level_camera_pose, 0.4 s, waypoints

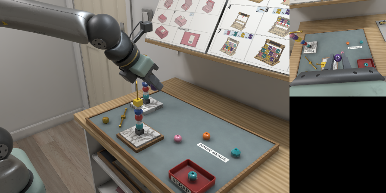R 16 289 659, 51 76 40, 62 0 -79, 25. Camera 525, -2 44 90, 100 4 0
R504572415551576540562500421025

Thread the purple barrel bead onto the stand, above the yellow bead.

R492566425551577540562500421001
